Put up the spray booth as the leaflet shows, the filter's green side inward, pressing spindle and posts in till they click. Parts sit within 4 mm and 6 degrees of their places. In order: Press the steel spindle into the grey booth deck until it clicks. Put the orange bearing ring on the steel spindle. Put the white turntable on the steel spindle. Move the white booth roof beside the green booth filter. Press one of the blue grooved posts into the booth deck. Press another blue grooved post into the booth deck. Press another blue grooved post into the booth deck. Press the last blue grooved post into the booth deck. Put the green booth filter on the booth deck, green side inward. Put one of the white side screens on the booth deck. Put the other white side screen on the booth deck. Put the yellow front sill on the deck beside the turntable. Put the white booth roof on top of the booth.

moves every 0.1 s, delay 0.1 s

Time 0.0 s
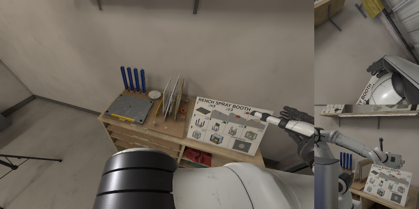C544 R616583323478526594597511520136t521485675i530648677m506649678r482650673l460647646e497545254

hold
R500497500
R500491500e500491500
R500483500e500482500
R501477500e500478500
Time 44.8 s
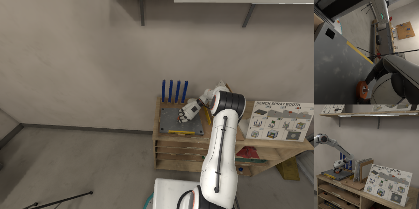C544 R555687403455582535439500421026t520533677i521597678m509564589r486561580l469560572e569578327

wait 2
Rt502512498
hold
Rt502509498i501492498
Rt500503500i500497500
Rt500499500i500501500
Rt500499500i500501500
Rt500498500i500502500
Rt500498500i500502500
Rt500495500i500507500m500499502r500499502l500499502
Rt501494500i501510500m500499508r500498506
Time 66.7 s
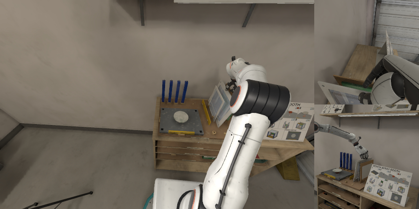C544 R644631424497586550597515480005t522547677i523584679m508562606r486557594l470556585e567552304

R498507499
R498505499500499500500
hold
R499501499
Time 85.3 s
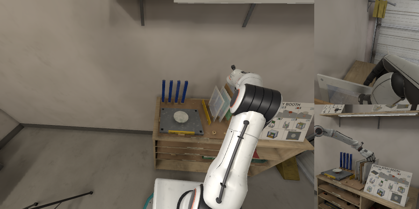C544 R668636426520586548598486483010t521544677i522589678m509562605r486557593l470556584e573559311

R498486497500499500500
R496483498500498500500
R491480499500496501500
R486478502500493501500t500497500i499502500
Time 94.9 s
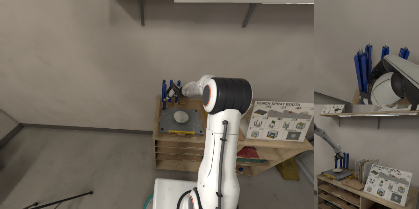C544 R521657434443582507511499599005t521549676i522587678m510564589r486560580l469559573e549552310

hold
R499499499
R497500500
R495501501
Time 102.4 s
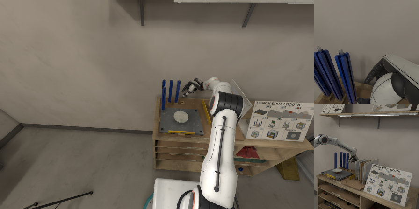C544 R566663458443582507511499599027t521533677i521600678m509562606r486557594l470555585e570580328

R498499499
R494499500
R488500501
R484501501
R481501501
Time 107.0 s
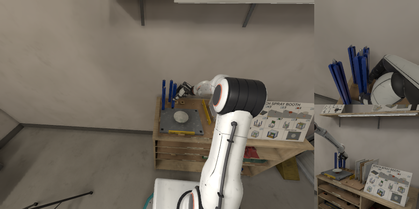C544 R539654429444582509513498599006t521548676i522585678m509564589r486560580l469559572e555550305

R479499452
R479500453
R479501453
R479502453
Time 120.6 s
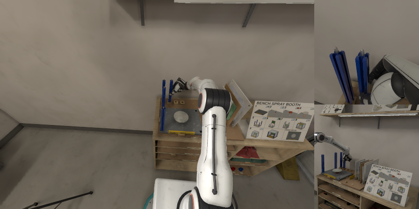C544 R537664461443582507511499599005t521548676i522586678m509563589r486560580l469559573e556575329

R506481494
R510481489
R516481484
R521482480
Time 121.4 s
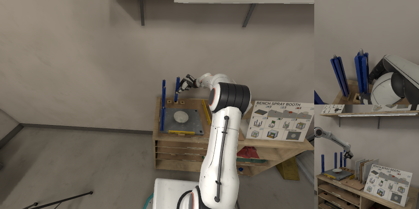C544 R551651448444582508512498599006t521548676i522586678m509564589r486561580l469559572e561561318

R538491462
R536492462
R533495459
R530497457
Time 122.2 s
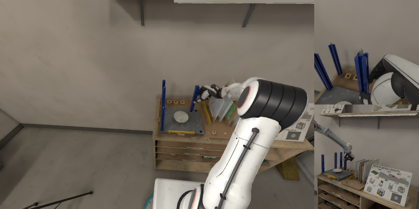C544 R578648413444582509512498599006t521548676i522586678m509564589r486561580l469559572e568548297

R515510449
R515510449
R513509454
R511509458
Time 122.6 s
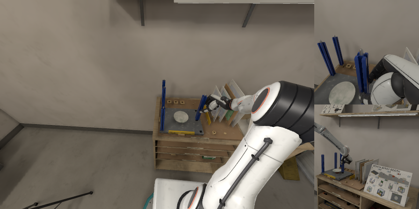C544 R585652391444582509512498599006t521548676i522586678m509564589r486561580l469559572e569543287

R509507466
R507505474
R505503482
R503502487
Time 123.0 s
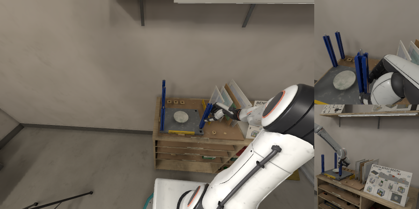C544 R589655376444582509512498599006t521548676i522586678m509564589r486561580l469559572e570541282

hold
R500500498
hold
hold
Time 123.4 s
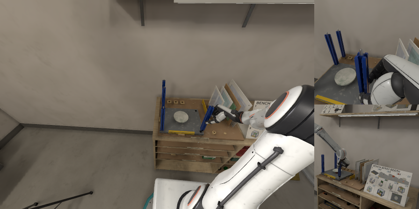C544 R590656373444582507511499599006t521548676i522586678m509564589r486561580l469559572e570541281

hold
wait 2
R499499500
hold
hold
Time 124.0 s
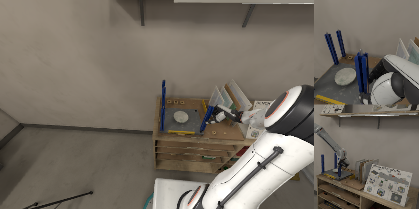C544 R590656373443582507511499599006t521548676i522586678m509564589r486561580l469559572e570541281

hold
R499500498500501500500
R499503498
R499504498500501500500
R500504499500501500500
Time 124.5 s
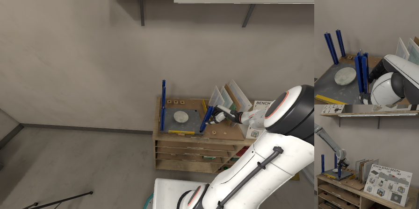C544 R590657373443582507512499599006t521548676i522586678m509564589r486561580l469559572e570541281

R500504499
R499504499
R499504499
R499504499
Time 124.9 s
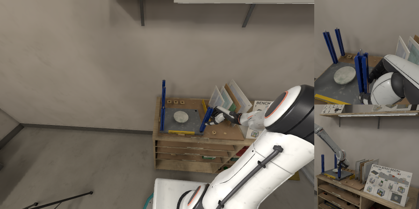C544 R590659373443582508513499599006t521548676i522586678m509564589r486561580l469559572e571541282

R500504499
R500504499
R501504499501500501500
R501504498
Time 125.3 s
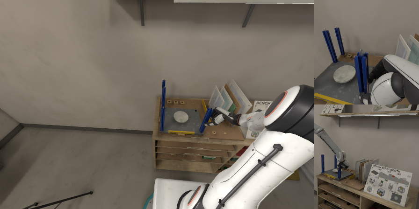C544 R590662373443582508513499599006t521548676i522586678m509564589r486561580l469559572e572542283

R501504498t506535486
R500504499
R500504499500501501500
R500504499
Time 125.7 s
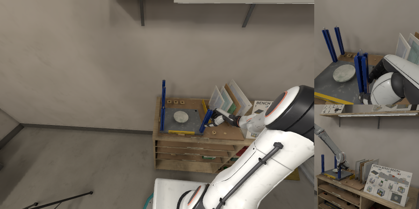C544 R590664373442581509513499599006t522548676i522586678m509564589r486561580l469559572e574543284

R500506498500500500500
R499508498
R499510498
R498512498
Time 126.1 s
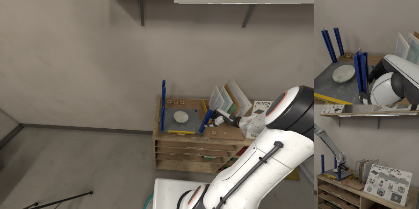C544 R591665373442581510513498599006t523548676i523586678m509564589r486561580l469559572e575544285

R498513498t502535486
R499499499
R498499499499500499500
hold
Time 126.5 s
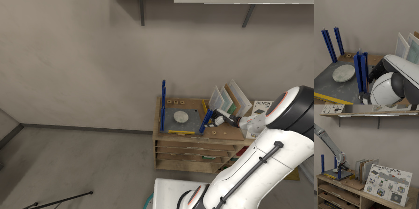C544 R591665373442581509513498599006t523548676i522586678m509564589r486561580l469559572e575544284

R499500499
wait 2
R498501499t502518494i503482494
Rt500499500i500499500
Ri500501500
Rt500499500i500501500
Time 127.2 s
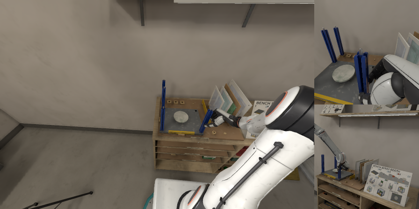C544 R590665373442581510514498599008t523547676i522588678m509564589r486561580l469559572e574543284

Rt500499500i500501500
Rt500498500i500502500
Rt499490500i499508500m500497504r500497504l501498504
Rt499489500i499512499m500499505r500496505l500498504
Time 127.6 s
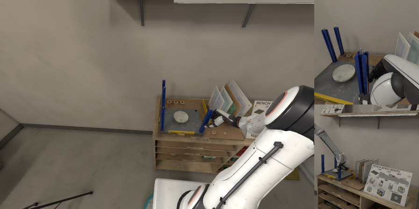C544 R590665372442581509513498599011t523545676i522590678m509564589r486561580l469559572e574543284

Ri499507500m500499511r500498508l501497508
Rt500497500i500501500r500499505
Rm500500504r500500503l500500504
Rm500500503r500500503l500500503
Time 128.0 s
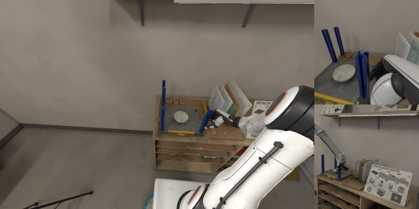C544 R590665372442581509513498599025t521535676i521599678m509562600r486557588l470556581e574543284

Rm499500503r500500503
Rr500500503l501500502
Rm500500503r500500503l501500502
R501498499t500498500i500501500m500500503
R504497499
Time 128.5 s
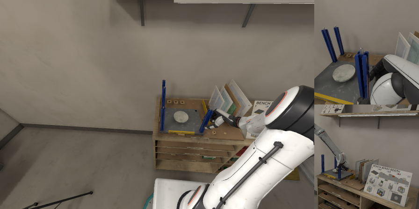C544 R590665372442581509513498599025t521534676i522599678m509562603r486557592l470556584e574543284

R508495499
R512491499
R514485499
R515478499
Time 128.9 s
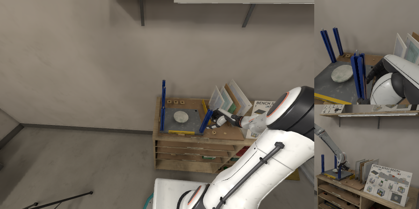C544 R593663372442581509513498599027t521533676i522600678m509562605r486557593l470556585e575544284

R514470499
R513462499500499500500
R509457500
R505451500
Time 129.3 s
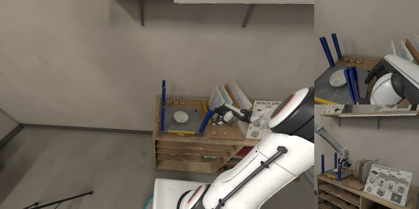C544 R600651372442581509513498599027t521533676i522600678m509562605r486557593l470556585e573541280

R501449501
R498452503
R494458508500499500500
R489468513
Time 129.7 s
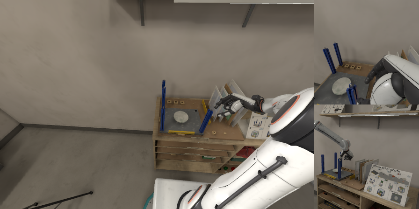C544 R601630372443581509513498599027t521533676i522600678m509562605r486557593l470556585e566537274

R484479520
R480490526
R475501531
R471509536500500500500
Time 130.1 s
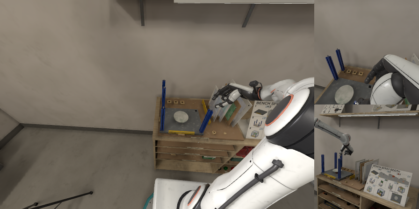C544 R595620381443582508512499599027t521533676i522600678m509562605r486557593l470556585e563537274

R469514539
R469516539
R468516540
R467517540
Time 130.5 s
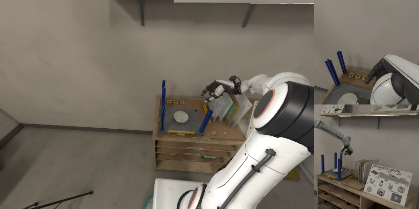C544 R582625398442582507511500599027t521533676i522600678m509562605r486557593l470556585e563539282

R469517539501501499500
R469517539
R468516540
R468516540
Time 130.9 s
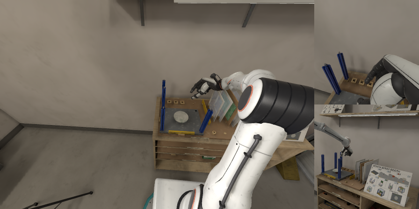C544 R568632416443582506511501599027t521533676i522600678m509562605r486557593l470556585e563544294

R469516540
R469516540
R468516540501500499500
R469516539
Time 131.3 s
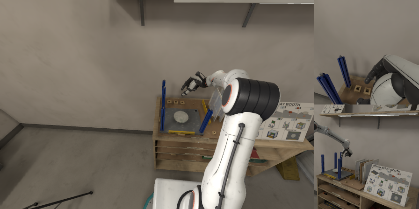C544 R555639434443582506511501599027t521533676i522600678m509562605r486557593l470556585e561552307

R470515538502501500500
R472514535
R476512530
R481510524
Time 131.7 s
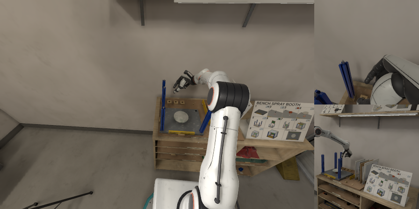C544 R542646451443582505510501600027t521533676i522600678m509562605r486557593l470556585e558562319

R487507518
R491504512
R495502507
hold
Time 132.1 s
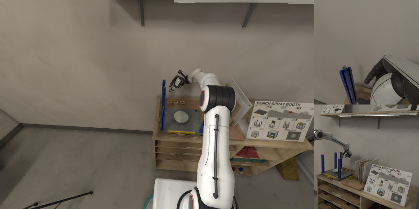C544 R536649459443582506510500599027t521533676i522600678m509562605r486557593l470556585e555569325

hold
hold
hold
hold
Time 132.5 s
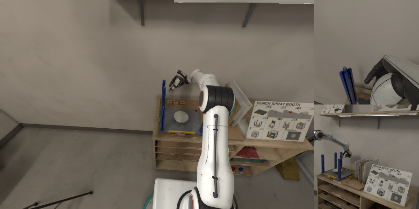C544 R535650460443582507511499599027t521533676i522600678m509562605r486557593l470556585e555570326

R501499499
R502499499
hold
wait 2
R497499499
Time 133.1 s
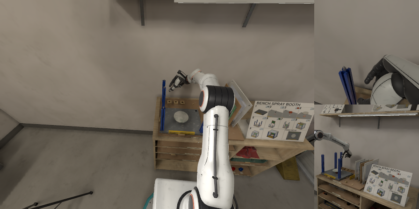C544 R536650460443582507511499599027t521533676i522600678m509562605r486557593l470556585e555570326

R493499500
R486499501
R482500501
R479501501
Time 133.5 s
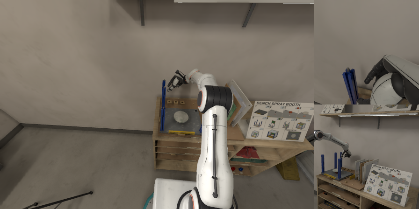C544 R531650461443582507511499599027t521533676i522600678m509562605r486557593l470556585e554570326

R480501501
R483501500
R488500500
R493500500
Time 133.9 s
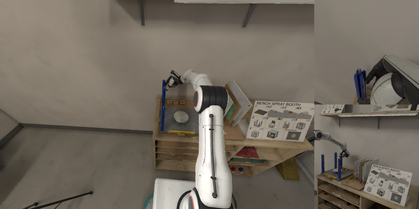C544 R523651462443582507511499599027t521533676i522600678m509562605r486557593l470556585e550570326

R496500499
hold
hold
hold
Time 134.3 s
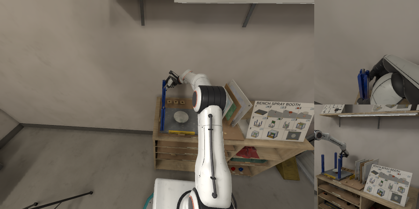C544 R521651462443582507511499599027t521533676i522600678m509562605r486557593l470556585e549570327

Rt500505500i499495500
hold
Ri500495500
Rt500503500i500494500
Rt500503500i500494500
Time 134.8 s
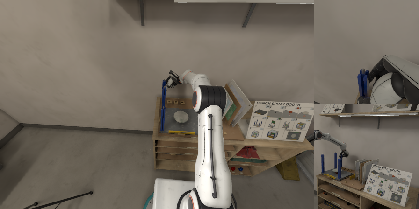C544 R521651462443582507511499599020t521537676i522595678m509562605r486557593l470556585e549570327

Rt500503500i500494500
Rt500504500i501494500
Rt500504500i501494500
Rt499504500i500494500
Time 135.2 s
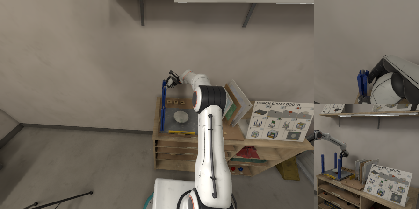C544 R522651462443582507511499599012t522542676i522588679m509562605r486557593l470556585e549570327

Rt500504500i500494500
Rt501506498i501492497m500500499l500500499
Rt502520494i504479492m500500496r500500497l500500497
Rt504533488i506468486m500500495r500500496l501500496
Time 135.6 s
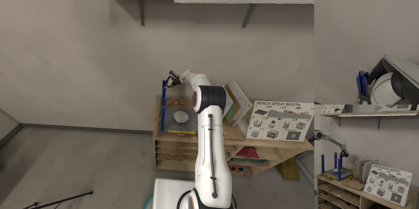C544 R522651462443582507511499599009t522543677i523584678m509562605r486557593l470556584e549570327

Rt504536486i506466484m500500495r500500496l501501496
Rt504537486i507466484m500500496r500500496l501501496
Rm500500496r500500496l501501497
Rm500500496r500501496l500501497
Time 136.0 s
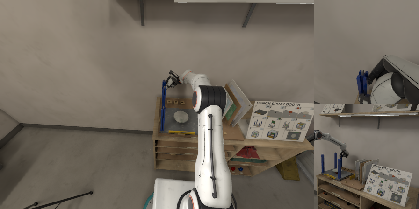C544 R521651462443582507511499599007t521545676i522583678m509562599r486557588l470557579e549570327

Rm500500496r500501496l500501497
Rm500500496r500501496l500501497
R501497499m500500496r499501496l500501497
R501495499m500500496l500501497
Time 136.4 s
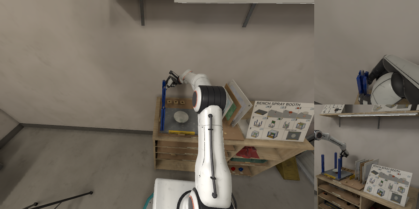C544 R521651462443582507511499599007t521545676i522583678m509563594r486558583l470558575e549570327

R501491499m500501496r499502498
R501487499
R503484498
R508484495r500502499
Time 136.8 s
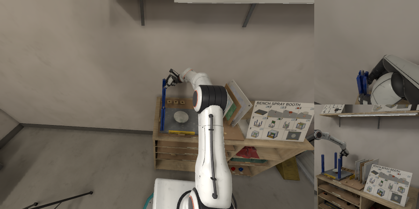C544 R522648462443582507511499599007t521545676i522583678m509564589r486560580l469559573e549569326

R515484492
R522484489500500500500
R529487486
R536492483
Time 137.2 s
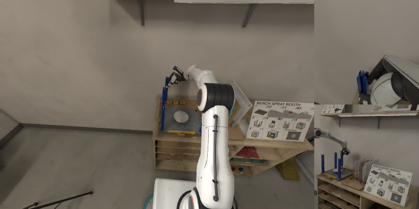C544 R529641458443582507511499599007t521545676i522583678m509564589r486561580l469559572e552565322

R541495480
R546497479
R546498478
R547499477
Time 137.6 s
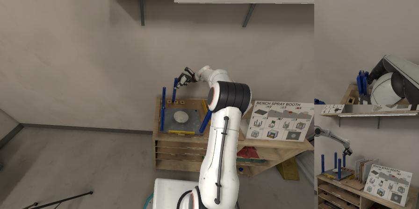C544 R547640450443582508512499599007t521545676i522583678m509564589r486561580l469559572e558560317

R548499477
R548499478
R546501478
R547502477
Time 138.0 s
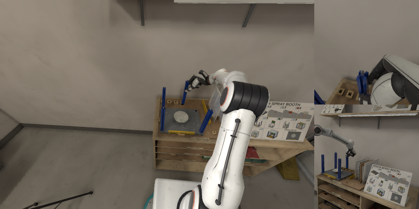C544 R568640440443582508512499599007t521545676i522583678m509564589r486561580l469559572e566558312

R545502478
R541503480
R534503483
R528503486
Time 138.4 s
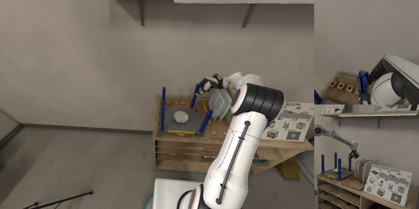C544 R586642431443582507511499599007t521545676i522583678m509564589r486561580l469559572e573558309

R521502490
R514502493
R507500495
R502499497
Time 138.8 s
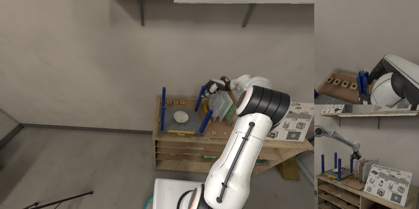C544 R595643427443582507511499599007t521545676i522583678m509564589r486561580l469559572e578560308

hold
hold
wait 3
R498498499
hold
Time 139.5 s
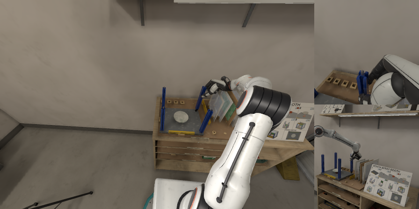C544 R595643427443582507511500599007t521545676i522583678m509564589r486561580l469559572e578560308

hold
hold
R500500499
R500502498500502500500
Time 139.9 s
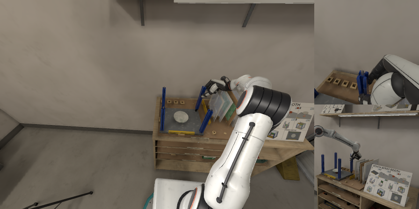C544 R594643427443582507511500599007t521545676i522583678m509564589r486561580l469559572e578560308

R501504497
R500503497
R500503498
R499504499
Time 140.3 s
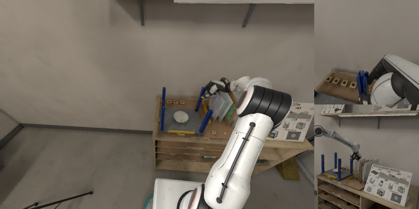C544 R595645427443582508513500599007t521545676i522583678m509564589r486561580l469559572e578559308

R500504499
R500504499
R500503500
R499503500
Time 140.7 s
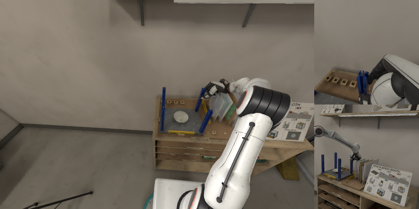C544 R595647427443582508513500599007t521545676i522583678m509564589r486561580l469559572e578560308

R499504501499501500500
R499504501
R499504501499500500500
R500503501
